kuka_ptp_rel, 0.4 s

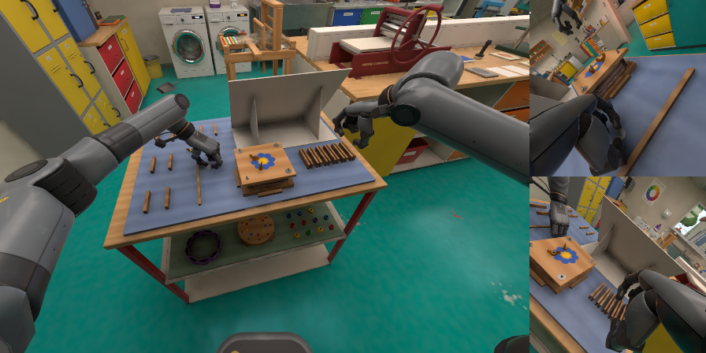R joints 43 80 -31 121 75 -67 29, 576 -235 190, 1 0 -100, 92 39 0, 17, tips 17 23 108, 26 70 109, 6 43 75, -13 40 67. L joints 66 44 -58 56 112 -78 -78, 659 192 12, 0 0 -100, 9 100 0, 5, tips 16 -30 108, 25 -58 109, 6 -44 72, -13 -41 64. Torso joints 568. Base. Head 0 47. Camera 130 -1 522, 68 -1 -73, -1 -100 0

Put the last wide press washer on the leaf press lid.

R: GRIP(17.5)
L: PTP_REL {A1 0.64, A2 3.16, A3 0.78, A4 5.59, A5 0.00, A6 0.21, A7 5.75}
L: GRIP(0.0)
L: SET_index({index_x -0.9, index_y 1.7, index_z 0.0})
L: SET_middle({middle_x 0.0, middle_y -0.1, middle_z -2.9})
L: SET_ring({ring_x -0.1, ring_y 0.0, ring_z -2.8})
